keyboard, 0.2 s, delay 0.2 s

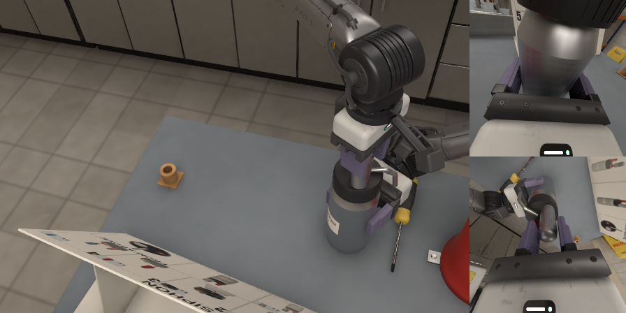R 133 573 444, 0 100 0, -73 0 -68, 34. L 137 752 466, -74 1 -68, -68 0 74, 78. Camera 843, -7 78 62, 100 9 0

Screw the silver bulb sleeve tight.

R> q7 z9 L> x12
